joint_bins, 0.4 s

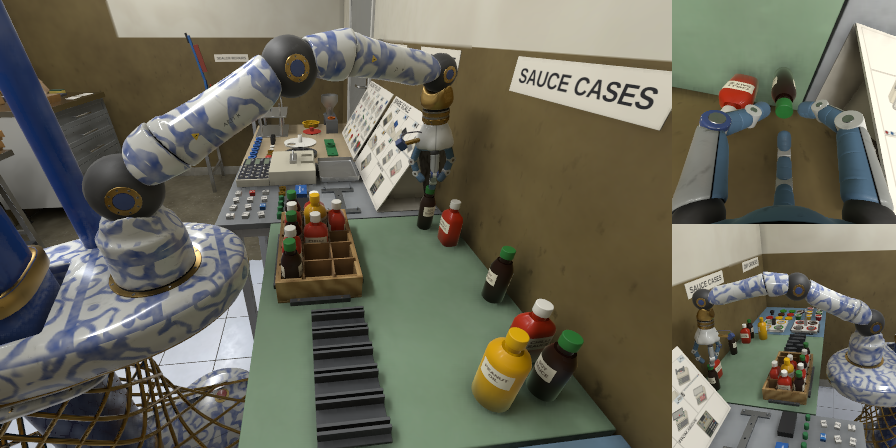R joints -1 54 -3 46 3 72 -56, 712 -1 147, 13 0 -99, 57 82 8, 37, tips 0 -27 146, 23 13 146, -23 14 146. Torso joints 529. Base. Camera 180 -561 465, 36 77 -53, 91 -42 0

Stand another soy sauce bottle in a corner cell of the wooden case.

128 128 128 130 128 125 128 64 128 130 128 126 127 128 129 128 128 128 128 128 128
